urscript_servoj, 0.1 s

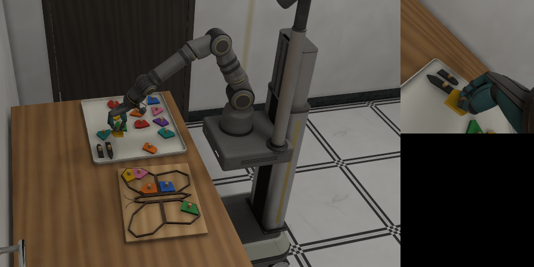R joints 8 18 14 104 -33 25 42, 559 15 881, 0 0 -100, 98 -21 0, 6, tips 13 28 105, 20 46 106, 5 47 105. Torso joints 446. Base. Camera 794 1642 2053, -27 -76 -59, -96 29 6
servoj([0.1474, 0.3226, 0.2403, 1.8187, -0.5810, 0.4396, 0.7248])
rq_move(238)
set_thumb([0.013, 0.028, 0.105])
set_index([0.020, 0.046, 0.106])
set_middle([0.005, 0.047, 0.105])
set_torso([0.446])
set_base([0.000, 0.000, 0.0000])

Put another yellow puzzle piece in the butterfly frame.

servoj([-0.1275, 0.2958, 0.1847, 1.8521, -0.7585, 0.5485, 1.1031])
rq_move(255)
set_thumb([0.013, 0.033, 0.103])
set_index([0.019, 0.043, 0.105])
set_middle([0.005, 0.044, 0.104])
set_base([0.000, 0.000, -0.0001])
